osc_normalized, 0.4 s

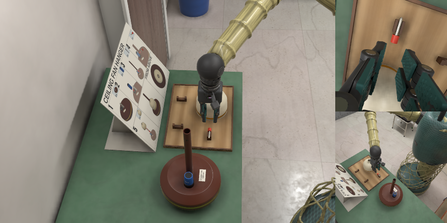R 643 163 91, 0 1 -100, 89 46 0, 26. Camera 175 955 1181, 42 -50 -76, -82 -57 -8

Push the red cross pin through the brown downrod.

[-0.012, 0.023, -0.051, 0.000, 0.000, 0.001, 0.53]
